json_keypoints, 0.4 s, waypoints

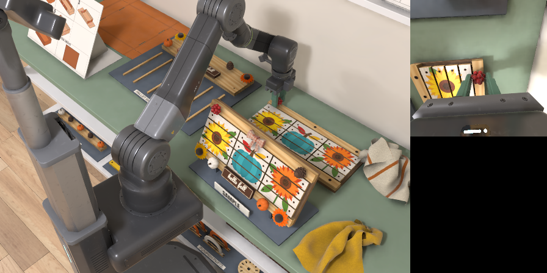R 665 84 49, 0 -1 -100, 99 15 0, 33. Base. Camera -300 -776 1229, 40 55 -73, 79 -61 -2
{"arm": {"points": [664.9, 85.3, 169.3, 639.2, 80.0, 49.2, 691.1, 88.2, 49.3]}, "base": [0.0, 0.0, 0.000]}

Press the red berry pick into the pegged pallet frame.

{"arm": {"points": [665.0, 85.3, 163.2, 655.5, 82.6, 43.2, 675.2, 85.7, 43.2]}}
